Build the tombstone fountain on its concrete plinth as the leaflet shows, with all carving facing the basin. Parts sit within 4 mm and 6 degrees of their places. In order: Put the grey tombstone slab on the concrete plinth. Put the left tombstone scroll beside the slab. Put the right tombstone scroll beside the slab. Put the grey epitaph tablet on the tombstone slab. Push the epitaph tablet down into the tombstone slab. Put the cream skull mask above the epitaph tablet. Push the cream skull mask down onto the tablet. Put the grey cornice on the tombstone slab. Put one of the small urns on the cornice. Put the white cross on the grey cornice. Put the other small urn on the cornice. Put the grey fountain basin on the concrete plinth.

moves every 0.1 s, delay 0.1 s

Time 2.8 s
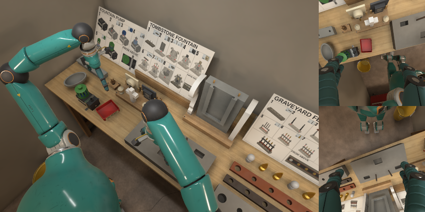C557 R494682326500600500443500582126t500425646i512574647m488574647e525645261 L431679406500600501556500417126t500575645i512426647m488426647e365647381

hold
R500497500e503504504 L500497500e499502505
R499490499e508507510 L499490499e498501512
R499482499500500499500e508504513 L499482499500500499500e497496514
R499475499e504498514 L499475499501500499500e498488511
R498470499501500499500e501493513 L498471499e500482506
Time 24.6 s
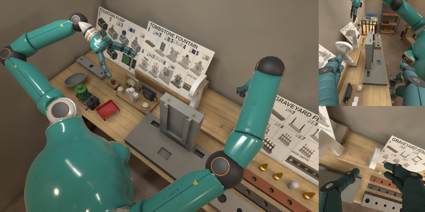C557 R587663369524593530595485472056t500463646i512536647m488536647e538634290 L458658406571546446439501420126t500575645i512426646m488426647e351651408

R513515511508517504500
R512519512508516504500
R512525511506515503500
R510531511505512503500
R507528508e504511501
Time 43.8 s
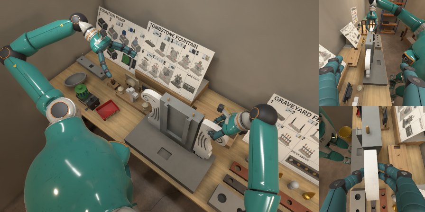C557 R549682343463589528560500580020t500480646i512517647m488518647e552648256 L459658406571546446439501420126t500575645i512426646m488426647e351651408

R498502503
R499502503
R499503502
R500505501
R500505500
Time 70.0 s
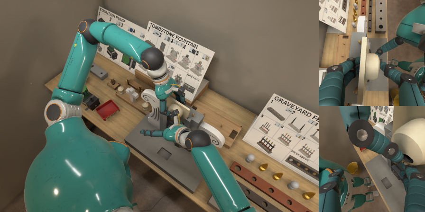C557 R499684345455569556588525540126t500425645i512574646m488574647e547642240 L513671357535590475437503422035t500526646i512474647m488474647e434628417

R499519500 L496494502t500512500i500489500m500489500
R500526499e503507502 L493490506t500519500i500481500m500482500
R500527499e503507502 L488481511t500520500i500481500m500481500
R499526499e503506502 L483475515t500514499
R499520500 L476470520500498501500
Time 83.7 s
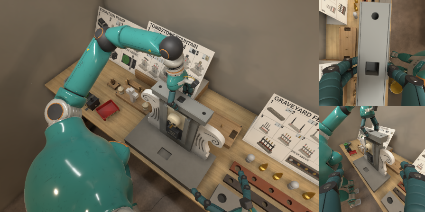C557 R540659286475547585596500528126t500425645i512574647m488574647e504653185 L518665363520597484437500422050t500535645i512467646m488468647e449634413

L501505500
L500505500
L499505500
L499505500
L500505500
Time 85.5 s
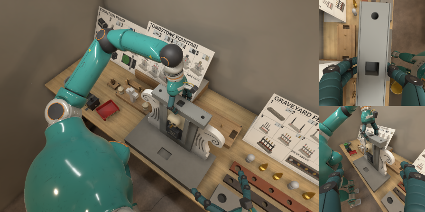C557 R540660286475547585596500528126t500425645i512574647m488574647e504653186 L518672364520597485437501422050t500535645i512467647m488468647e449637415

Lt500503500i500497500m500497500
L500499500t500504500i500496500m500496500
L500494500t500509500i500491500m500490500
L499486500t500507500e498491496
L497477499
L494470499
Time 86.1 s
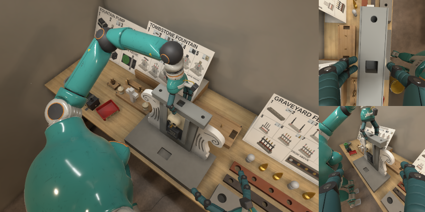C557 R540659286475547585596500528126t500425645i512574647m488574647e504653186 L518668364520597485437500422069t500544645i512458647m488458647e449635414

L489463503500502500500
L483460510500504500500
L479470525500505501500
L478485539500506501500
L479501548500507501500e472509520
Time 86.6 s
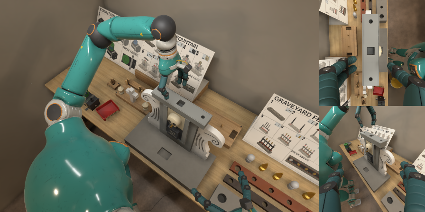C557 R540659286475547585596500528126t500425645i512574647m488574647e504653186 L510651371518597484433500426071t500544645i512457647m488456647e444629413

L480512549500507500500
L482520547500507500500
L483525545500507500500
L483528543500507501500
L483532540500507501500
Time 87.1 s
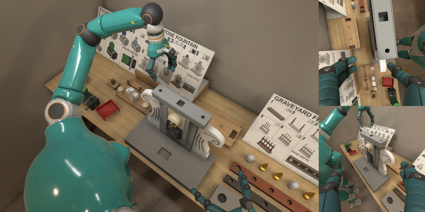C557 R540660286475547585596500528126t500425645i512574647m488574647e504653185 L500660396516597481424500436071t500544645i512457647m488456647e429637425

L483536537500507500500
L482538534500507500500e472518511
L482540531500507500500e472517509
L482543527500507500500e474516507
L482546522500506500500
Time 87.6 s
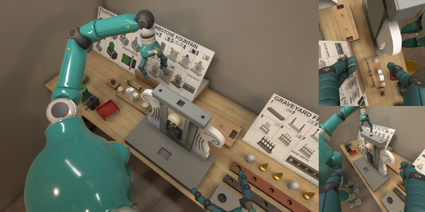C557 R540660286475547585596500528126t500425645i512574647m488574647e504654186 L491680415514597479416500446071t500544645i512457647m488456647e415648432

L482547518500506499500
L482550512499507500500
L482550506499507500500
L483551500500507500500
L484551495500506499500
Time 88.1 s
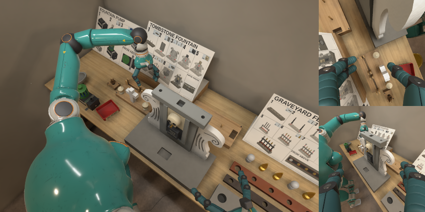C557 R540659286475547585596500528126t500425645i512574647m488574647e504654186 L482706422511596476410500457071t500544645i512457647m488456647e402657434

L487550490500504499500e488509500
L490548488500503500500
L494542490
L497537492
L499526495
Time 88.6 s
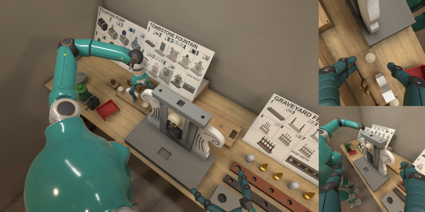C557 R540660286475547585596500528126t500425645i512574647m488574647e504653186 L477731417510596476407500463071t500544645i512457647m488456647e397663435

L500518497
L500509498
hold
L500500500
hold
L501501501t500496500i500504500m500504500
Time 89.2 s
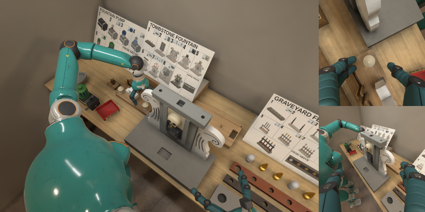C557 R540659286475547585596500528126t500425645i512574647m488574647e504653186 L477738416510596476407500463071t500544645i512457647m488456647e398666435

L503506501t500495500i500505500m500505500
L505513501t500495500i500505500m500505500
L505518500t500495500i500505500m500505500
L503521499t500495500i500505500m500505500
L502518498t500495500i500505500m500505500
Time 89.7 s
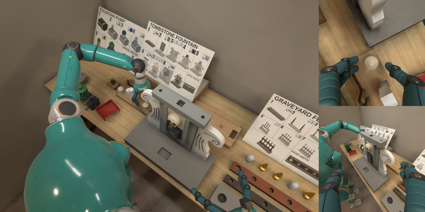C557 R540659286475547585596500528126t500425645i512574647m488574647e504653186 L479744416510596476407500463059t500538646i512463647m488462647e400669436

L501513499t500495500i500505500m500505500
L500507500t500495500i500505500m500505500
Lt500495500i500505500m500505500
Lt500495500i500505500m500505500
Lt500495500i500506500m500505500
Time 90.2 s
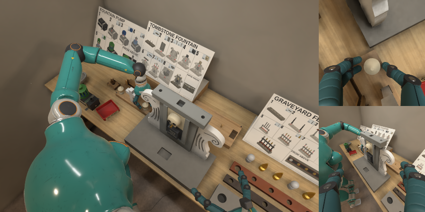C557 R540659286475547585596500528126t500425645i512574647m488574647e504653186 L479749416510596476407500462044t500531646i512470647m488469647e402672436

Lt500495500i500506500m500505500
Lt500495500i500506500m500505500
Lt500495500i500506500m500505500
Lt500495500i500506500m500505500
Lt500500499i500501500m500506500
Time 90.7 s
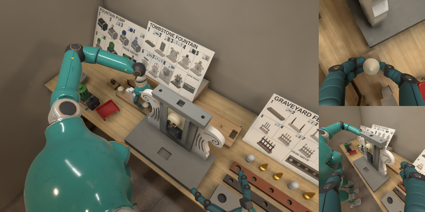C557 R540659286475547585596500528126t500425645i512574647m488574647e504653186 L479749416510596476407500462030t500524646i512478647m488476647e402672436

Lt500496499i500503499m500502499
Lt500493498i500505498m500504498
Lt500489497i500507498m500505498
L500499499m500506498
L500493500i500507498m500507498
L501486500e499490499
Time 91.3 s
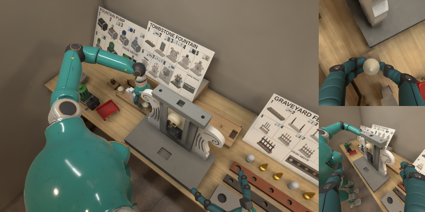C557 R540659286475547585596500528126t500425645i512574647m488574647e504653186 L479749416510596476407500462029t500523645i512479647m488477647e402672436

L504478500
L509472500
L518467499
L526462498
L531459495
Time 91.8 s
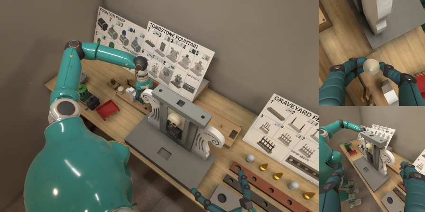C557 R540660286475547585596500528126t500425645i512574647m488574647e504653185 L483736416510596476407501463029t500523645i512479647m488477647e404667436

L532458494
L532457493500499500500
L531457491
L531457489500496500500e530483494
L530457488501493500500
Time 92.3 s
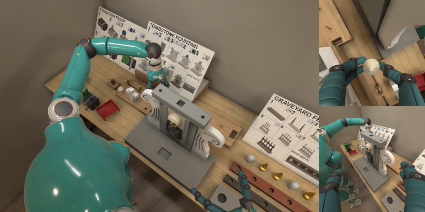C557 R540659286475547585596500528126t500425645i512574647m488574647e504653185 L499713412510596475408500462029t500523645i512479647m488477647e419662434

L529456487501491500500
L528454485500490499500
L526456483500490500500
L525457482500490500500
L525457480500490500500e526476481
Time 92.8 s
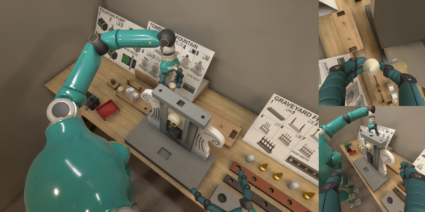C557 R540659286475547585596500528126t500425645i512574647m488574647e504654186 L514690404514596478415500448029t500523645i512479647m488477647e435652428

L523457478500490500500
L522457475500490500500
L521460473500490500500
L520460470500490499500
L519461468500490499500
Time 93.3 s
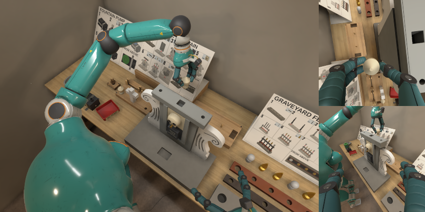C557 R540660286475547585596500528126t500425645i512574647m488574647e504653185 L526667391517596480426499433029t500523645i512479647m488477647e449640416

L517463464500491500500
L516467461500492500500
L515472457501495500500
L513478454
L509488452500499499500
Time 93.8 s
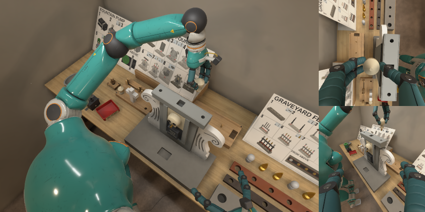C557 R540659286475547585596500528126t500425645i512574647m488574647e504653185 L535648371520596483437499423029t500523645i512479647m488477647e461629398

L507498454
L504507462e506496487
L503513472
L501516486
L500514496
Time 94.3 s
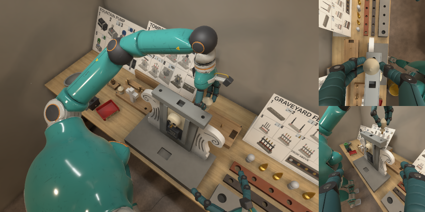C557 R540660286475547585596500528126t500425645i512574647m488574647e504653186 L538648349521596483437500422029t500523645i512479647m488477647e466626387

L500509501
hold
L500500500
hold
hold
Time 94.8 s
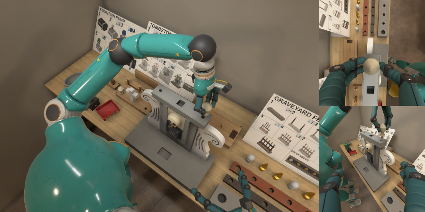C557 R540659286475547585596500528126t500425645i512574647m488574647e504653186 L538652348521596483437500422029t500523645i512479647m488477647e466627389

L499501499
L499502499501500501500
L499503499
L499503498
L499504499
L500504500
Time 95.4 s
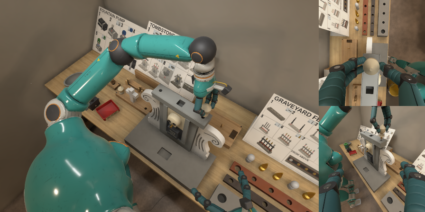C557 R540659286475547585596500528126t500425645i512574647m488574647e504653186 L538653348520597484437500422029t500523645i512479647m488477647e466627389

L500505500
L500505500
L500505500
L500505500
L500505500
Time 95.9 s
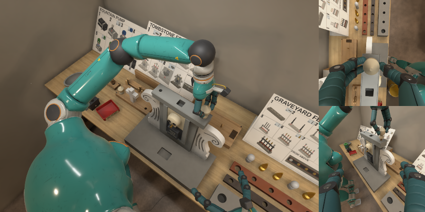C557 R540659286475547585596500528126t500425645i512574647m488574647e504653186 L538656348520597484437500422029t500523645i512479647m488477647e466628391

L500505500
L500505500
L500505500
L500505500
L500505500
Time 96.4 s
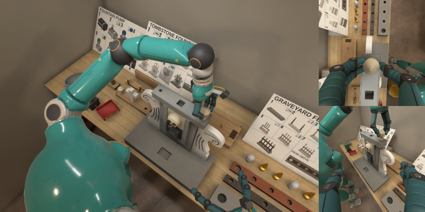C557 R540659286475547585596500528126t500425645i512574647m488574647e504653186 L538658348520597484438500422029t500523645i512479647m488477647e466630392

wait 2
Lt500493498i500505498m500505499
L500500500t500498500i500502500m500502500
Lt500501500i500499500m500499500
Lt500502500i500498500m500498500
Lt500503500i500497500m500497500
L500499500t500504500i500496500m500496500
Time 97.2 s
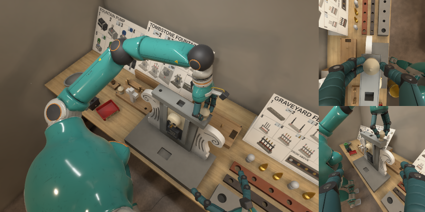C557 R540659286475547585596500528126t500425645i512574647m488574647e504653186 L538659347520597484437500422032t500525646i512477647m488475647e466630392

L499494501t500511500i500488500m500489500
L498486501m500491500
L495477503
L491472506
L478477516
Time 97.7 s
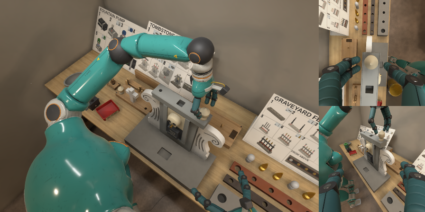C557 R540659286475547585596500528126t500425645i512574647m488574647e504653186 L536652349520597484437500422054t500536646i512465647m488466647e465628391

L465486526
L458496533
L456501534e461502538
L457506534499500500500e456505538
L457510533498500499500
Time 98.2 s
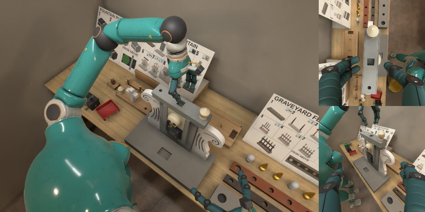C557 R540659286475547585596500528126t500425645i512574647m488574647e504653186 L517648364521596484438501422055t500536646i512465647m488465647e451626406

L458514534497500498500
L459516535497500497500
L461519535497500497500
L462521534497500497500
L463523534496500497500
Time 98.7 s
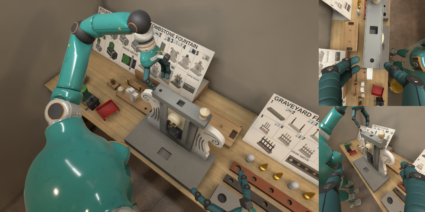C557 R540659286475547585596500528126t500425645i512574647m488574647e504653186 L495657383527594480438501422055t500536646i512465647m488465647e424635425

L464526534496500497500e441519510
L465528534497500497500
L466530533497500497500
L468533533498500498500
L470534532499500498500
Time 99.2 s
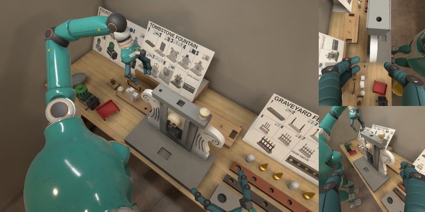C557 R540660286475547585596500528126t500425645i512574647m488574647e504653185 L477672401533591474438500421055t500536646i512465647m488465647e393645430

L472536531
L474538530
L476540530
L477542529
L479544527
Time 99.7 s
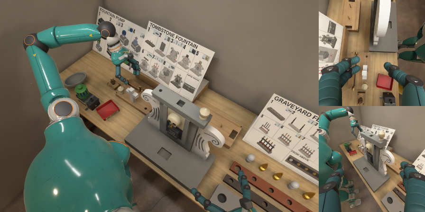C557 R540659286475547585596500528126t500425645i512574647m488574647e504653185 L463692418534590473438500422055t500536646i512465647m488465647e372648423

L481546525
L484547522
L488547519
L493543513
L497537507
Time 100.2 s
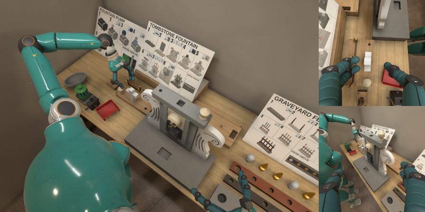C557 R540659286475547585596500528126t500425645i512574647m488574647e504653185 L455717430534590473438500422055t500536646i512465647m488465647e367649421

L501528502
L502519499
L501509498
L501503499
hold
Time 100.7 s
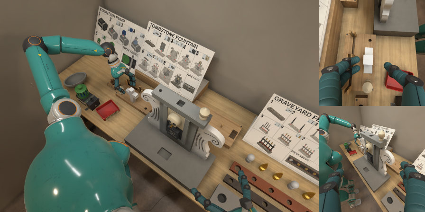C557 R540659286475547585596500528126t500425645i512574647m488574647e504653185 L456728430534590473438500422055t500536646i512465647m488465647e369651423

L500500500
L500501500t500496500i500505500m500504500
L504506501t500495500m500505500
L507513502t500495500i500505500m500505500
L508519501501499500500t500495500i500506500m500505500
L508522499t500495500i500506500m500505500
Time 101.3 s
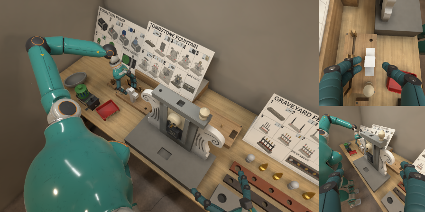C557 R540659286475547585596500528126t500425645i512574647m488574647e504653185 L458731431534590473438500421045t500532646i512469647m488470647e371653424

L505519498t500495500i500506500m500505500
L502514498t500494500i500506500m500505500
L501507499t500495500i500506500m500505500
Lt500495500i500506500m500505500
Lt500495500i500506500m500505500
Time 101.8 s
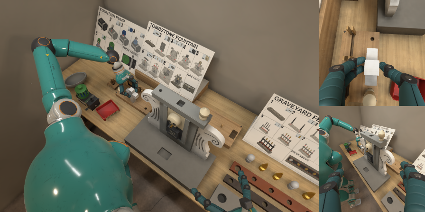C557 R540659286475547585596500528126t500425645i512574647m488574647e504653185 L460739430534590474439501421029t500524646i512478647m488477647e374656427

L500500500t500495500i500506500m500505500
Lt500495500i500506500m500505500
Lt500499500i500501500m500506500
Lt500497499i500503499m500502499
Lt500493497i500506497m500504498
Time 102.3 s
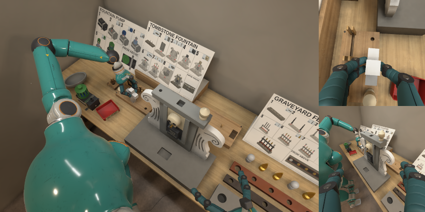C557 R540659286475547585596500528126t500425645i512574647m488574647e504653185 L460739430534590474439501421021t500521646i512483648m488482647e374656427

Lt500489496i500508497m500505498
Lm500506498
L500499500
L500494500t500491497
L501486500
